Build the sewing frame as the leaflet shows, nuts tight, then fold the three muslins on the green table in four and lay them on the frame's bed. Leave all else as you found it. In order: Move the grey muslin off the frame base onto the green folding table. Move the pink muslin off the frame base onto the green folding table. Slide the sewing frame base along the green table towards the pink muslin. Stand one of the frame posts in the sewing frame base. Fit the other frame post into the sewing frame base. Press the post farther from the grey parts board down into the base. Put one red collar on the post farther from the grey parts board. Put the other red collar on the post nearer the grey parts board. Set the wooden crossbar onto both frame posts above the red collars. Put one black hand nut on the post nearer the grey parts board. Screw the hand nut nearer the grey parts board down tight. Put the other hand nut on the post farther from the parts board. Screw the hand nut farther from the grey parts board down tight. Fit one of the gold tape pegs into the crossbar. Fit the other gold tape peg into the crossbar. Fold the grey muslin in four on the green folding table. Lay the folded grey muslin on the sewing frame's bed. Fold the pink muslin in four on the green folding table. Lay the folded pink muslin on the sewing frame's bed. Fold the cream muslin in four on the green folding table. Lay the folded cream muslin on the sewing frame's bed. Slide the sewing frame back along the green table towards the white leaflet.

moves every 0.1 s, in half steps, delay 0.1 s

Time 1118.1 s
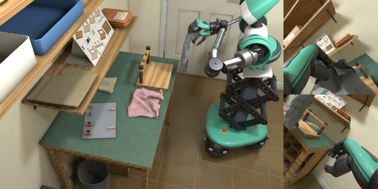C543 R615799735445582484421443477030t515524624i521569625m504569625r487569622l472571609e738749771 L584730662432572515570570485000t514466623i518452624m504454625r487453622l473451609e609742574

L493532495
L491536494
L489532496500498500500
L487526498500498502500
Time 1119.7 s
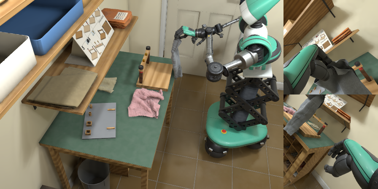C543 R615799735445582484421443477030t515524624i521569625m504569625r487569622l472571609e738749771 L561744665431571514569571486000t514466623i518452624m504454625r487453622l473451609e611748571

L463506509e497496507
L465506508e497498509
L465508508
L465508508
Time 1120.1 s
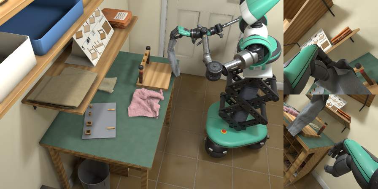C543 R615799735445582484421443477030t515524624i521569625m504569625r487569622l472571609e738749771 L554745667430571514569571486000t514466623i518452624m504454625r487453622l473451609e610748572

L465510508
L465510508
L465512508
L467512508
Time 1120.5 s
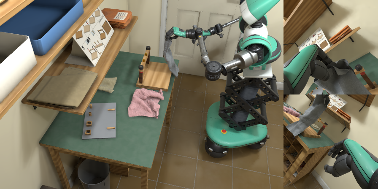C543 R615799735445582484421443477030t515524624i521569625m504569625r487569622l472571609e738749771 L546747669431571514569571486000t514466623i518452624m504454625r487453622l473451609e610749575

L473512507
L477512506
L483510505
L488506502e497494505
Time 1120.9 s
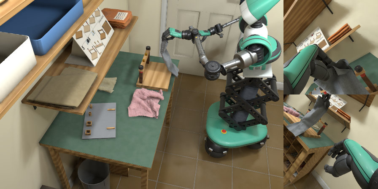C543 R615799735445582484421443477030t515524624i521569625m504569625r487569622l472571609e738749771 L541750671431571514569571486000t514466623i518452624m504454625r487453622l473451609e609750577

L494502501
hold
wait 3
L494498501
L487496504
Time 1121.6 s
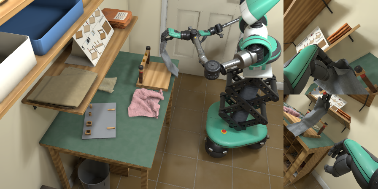C543 R615799735445582484421443477030t515524624i521569625m504569625r487569622l472571609e738749771 L539750671430570514569571486000t514466623i518452624m504454625r487453622l473451609e609749577

L479496508
L477496508
L475498508
L475498506
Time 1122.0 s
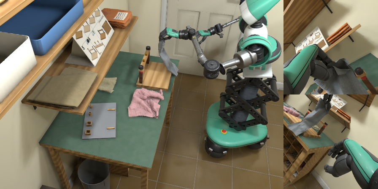C543 R615799735445582484421443477030t515524624i521569625m504569625r487569622l472571609e738749771 L536750672430571514569571486000t514466623i518452624m504454625r487453622l473451609e608749579

L475500508
L475502508
L475504506
L477504506
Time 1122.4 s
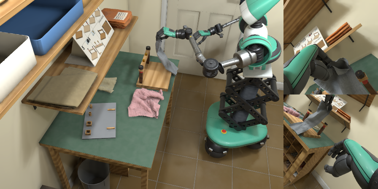C543 R615799735445582484421443477030t515524624i521569625m504569625r487569622l472571609e738749771 L530750674431571514569571486000t514466623i518452624m504454625r487453622l473451609e607749582

L481506505
L485506505
L490504504
hold
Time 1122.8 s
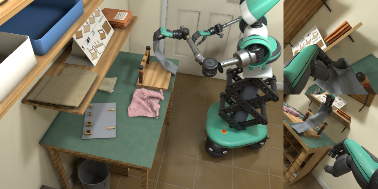C543 R615799735445582484421443477030t515524624i521569625m504569625r487569622l472571609e738749771 L526752675431571514569571486000t514466623i518452624m504454625r487453622l473451609e607750585

hold
hold
hold
L496496499
L490494502
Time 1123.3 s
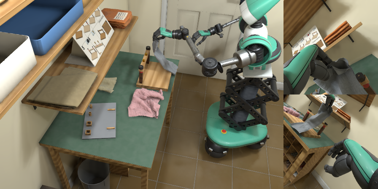C543 R615799735445582484421443477030t515524624i521569625m504569625r487569622l472571609e738749771 L526752676430570514569571486000t514466623i518452624m504454625r487453622l473451609e607750585

L486490502
L484490503e495486509
L482488503
L483488505
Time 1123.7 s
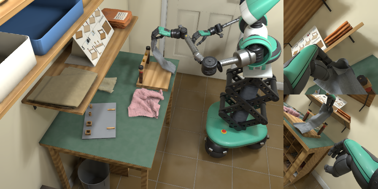C543 R615799735445582484421443477030t515524624i521569625m504569625r487569622l472571609e738749771 L522750676430570514569571487000t514466623i518452624m504454625r487453622l473451609e606748587

L485490505
L485488505
L486488502
L488490502
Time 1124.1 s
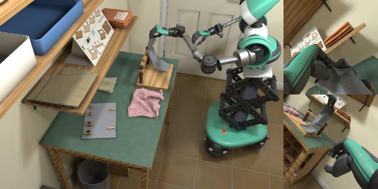C543 R615799735445582484421443477030t515524624i521569625m504569625r487569622l472571609e738749771 L519748677431571514569571486000t514466623i518452624m504454625r487453622l473451609e605747589

hold
hold
hold
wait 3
L504502497
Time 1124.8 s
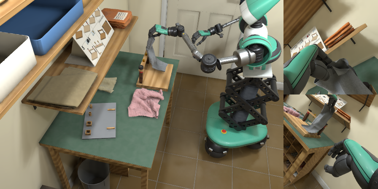C543 R615799735445582484421443477030t515524624i521569625m504569625r487569622l472571609e738749771 L518747677430570514569571486000t514466623i518452624m504454625r487453622l473451609e605746590

L510506496
L515510495
L517512495
L517514493
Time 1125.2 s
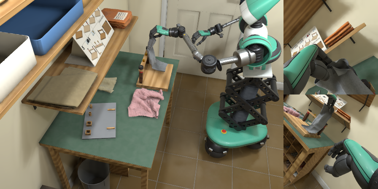C543 R615799735445582484421443477030t515524624i521569625m504569625r487569622l472571609e738749771 L520749677430570514569571487000t514466623i518452624m504454625r487453622l473451609e605747589

L517516493
L519516495
L517516495
L517516493
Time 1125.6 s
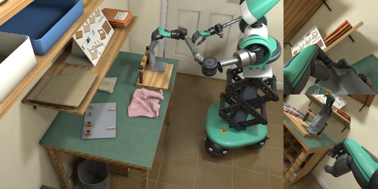C543 R615799735445582484421443477030t515524624i521569625m504569625r487569622l472571609e738749771 L524752675430570514569571487000t514466623i518452624m504454625r487453622l473451609e606749586

L517518493
L515518495
L515518495e503502491
L511516496
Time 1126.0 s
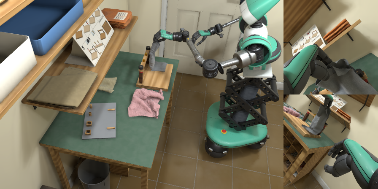C543 R615799735445582484421443477030t515524624i521569625m504569625r487569622l472571609e738749771 L527756674430570514569571487000t514466623i518452624m504454625r487453622l473451609e607751584

L510512498
hold
L502502500
hold
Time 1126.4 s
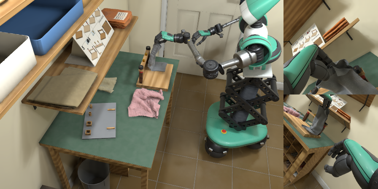C543 R615799735445582484421443477030t515524624i521569625m504569625r487569622l472571609e738749771 L528758674430570514569571487000t514466623i518452624m504454625r487453622l473451609e608752582

hold
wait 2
L502494500
L502488500
L504482497
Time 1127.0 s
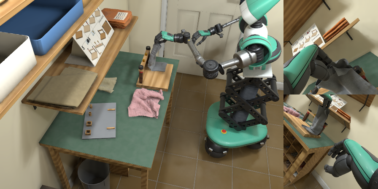C543 R615799735445582484421443477030t515524624i521569625m504569625r487569622l472571609e738749771 L529757674430570514569571486000t514466623i518452624m504454625r487453622l473451609e608752582

L506480497
L508476497
L508472497
L510466496
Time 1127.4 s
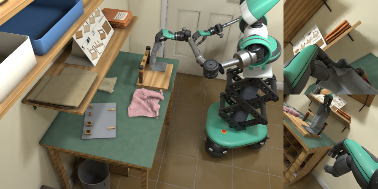C543 R615799735445582484421443477030t515524624i521569625m504569625r487569622l472571609e738749771 L530753673430570514569571486000t514466623i518452624m504454625r487453622l473451609e608751582

L513462496
L517460495
L517462495e497480494
L519462495e497478494
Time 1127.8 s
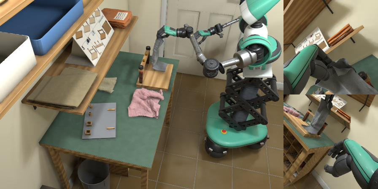C543 R615799735445582484421443477030t515524624i521569625m504569625r487569622l472571609e738749771 L533746672430570514569571486000t514466623i518452624m504454625r487453622l473451609e607748581

L521462494
L523460494
L525458492
L527460491
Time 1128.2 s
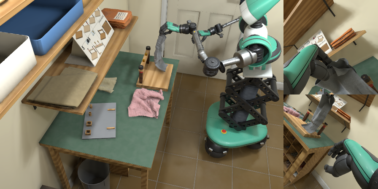C543 R615799735445582484421443477030t515524624i521569625m504569625r487569622l472571609e738749771 L537737671430570514569571486000t514466623i518452624m504454625r487453622l473451609e607745579

L529462491
L531466491
L533474490
L535484492
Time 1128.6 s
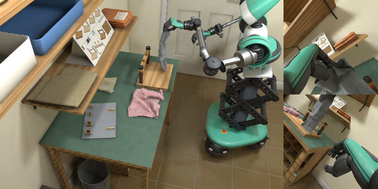C543 R615799735445582484421443477030t515524624i521569625m504569625r487569622l472571609e738749771 L543730669430570514569571486000t514466623i518452624m504454625r487453622l473451609e607742578

L535490492e504490489
L537494489
L541496489
L543500488
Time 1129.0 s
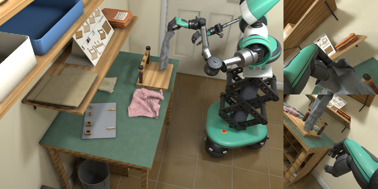C543 R615799735445582484421443477030t515524624i521569625m504569625r487569622l472571609e738749771 L550728667430570514569571486000t514466623i518452624m504454625r487453622l473451609e608740575

L545498488
L545500488
L545500488
L543500488e503494491
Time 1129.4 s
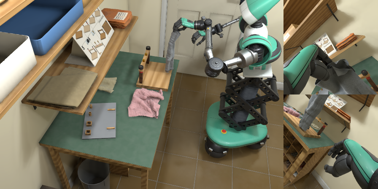C543 R615799735445582484421443477030t515524624i521569625m504569625r487569622l472571609e738749771 L560728665430570514569571486000t514466623i518452624m504454625r487453622l473451609e609741573

L543500488e503492491
L545504490e503496491
L547508488
L545516488
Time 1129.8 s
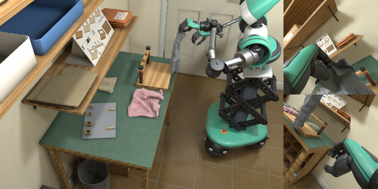C543 R615799735445582484421443477030t515524624i521569625m504569625r487569622l472571609e738749771 L569729662430570514569571486000t514466623i518452624m504454625r487453622l473451609e610740571

L541524489
L529530493
L515532495
L500532500
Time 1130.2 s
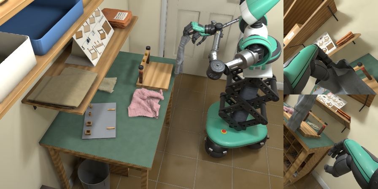C543 R615799735445582484421443477030t515524624i521569625m504569625r487569622l472571609e738749771 L576734660430570514569571486000t514466623i518452624m504454625r487453622l473451609e611742569

L489530504
L475520506
L465510508e500500500
L459504511e499496504
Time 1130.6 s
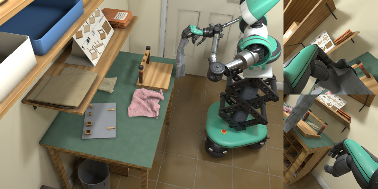C543 R615799735445582484421443477030t515524624i521569625m504569625r487569622l472571609e738749771 L573739661430570514569571486000t514466623i518452624m504454625r487453622l473451609e612745568

L455502512e497498507
L453502512e497500507
L451502513
L453500512
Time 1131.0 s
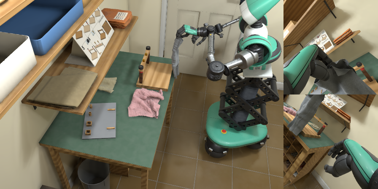C543 R615799735445582484421443477030t515524624i521569625m504569625r487569622l472571609e738749771 L563740664431571514569571486000t514466623i518452624m504454625r487453622l473451609e611745569

L457502512
L461502509500500500500
L463502509
L467500510
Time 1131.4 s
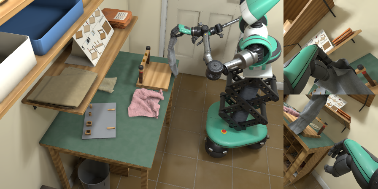C543 R615799735445582484421443477030t515524624i521569625m504569625r487569622l472571609e738749771 L554741666431571514569571486000t514466623i518452624m504454625r487453622l473451609e610745572

L471500509
L475500506
L478500504e497494505
L484500503
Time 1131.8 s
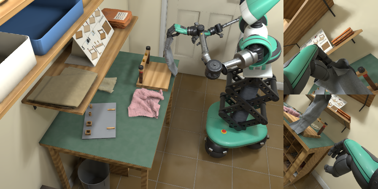C543 R615799735445582484421443477030t515524624i521569625m504569625r487569622l472571609e738749771 L548741668431571514569571486000t514466623i518452624m504454625r487453622l473451609e609746574

L488498502
hold
hold
hold
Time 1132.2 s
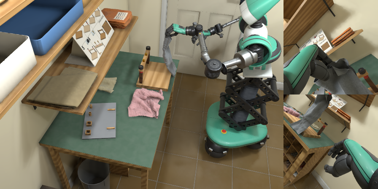C543 R615799735445582484421443477030t515524624i521569625m504569625r487569622l472571609e738749771 L546741668431571514569571486000t514466623i518452624m504454625r487453622l473451609e609745575

hold
L498496500
L494490503
L492484503
L492484503
L492484503
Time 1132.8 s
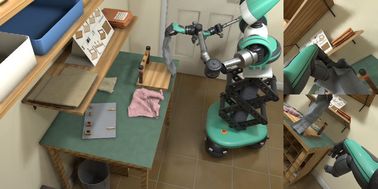C543 R615799735445582484421443477030t515524624i521569625m504569625r487569622l472571609e738749771 L545739669431571514569571486000t514466623i518452624m504454625r487453622l473451609e608744575

L492484503
L494484503
L494486503
hold
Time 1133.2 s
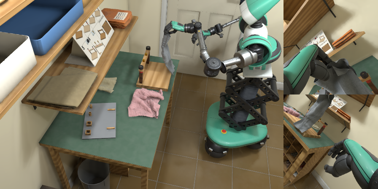C543 R615799735445582484421443477030t515524624i521569625m504569625r487569622l472571609e738749771 L544736669431571514569571486000t514466623i518452624m504454625r487453622l473451609e608743577

hold
hold
hold
hold
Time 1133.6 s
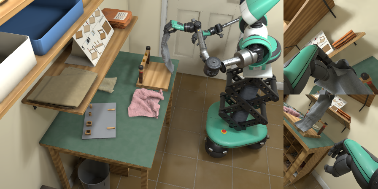C543 R615799735445582484421443477030t515524624i521569625m504569625r487569622l472571609e738749771 L543735670431571514569571486000t514466623i518452624m504454625r487453622l473451609e608743577

hold
hold
L496502501
L492504501
L489508504
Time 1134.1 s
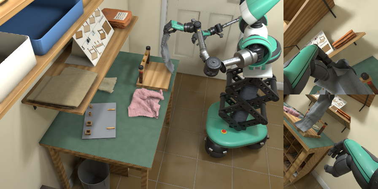C543 R615799735445582484421443477030t515524624i521569625m504569625r487569622l472571609e738749771 L543735670431571514569571486000t514466623i518452624m504454625r487453622l473451609e608743577

L485510505
L481514505
L477516506
L477518506
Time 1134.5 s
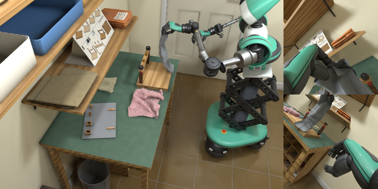C543 R615799735445582484421443477030t515524624i521569625m504569625r487569622l472571609e738749771 L539738671431571514569571486000t514466623i518452624m504454625r487453622l473451609e607744578

L477518506e499500506
L479518506
L479518506
L479522506
